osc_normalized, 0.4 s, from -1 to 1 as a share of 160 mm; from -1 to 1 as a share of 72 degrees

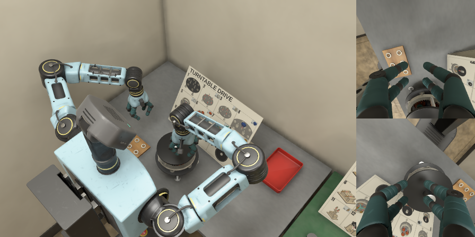R 364 5 191, 1 1 -100, -59 81 0, 30, tips 19 -23 131, 19 23 131, -19 23 131, -19 -24 131. L 393 299 150, 0 0 -100, 97 -26 0, 29, tips 18 22 131, 19 -23 131, -19 -22 131, -19 22 131. Base. Camera -137 -506 1310, 42 45 -79, 69 -72 -4

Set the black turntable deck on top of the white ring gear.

[-0.108, -0.415, 0.101, 0.000, 0.000, 0.000, 0.46, 0.000, 0.000, 0.000, 0.000, 0.000, 0.000, 0.000, 0.000, 0.000, 0.000, 0.000, 0.000, 0.000, 0.000, 0.000, 0.000, 0.000, 0.000, 0.49, 0.000, 0.000, 0.000, 0.000, 0.000, 0.000, 0.000, 0.000, 0.000, 0.000, 0.000, 0.000, 0.000, 0.000, 0.000]
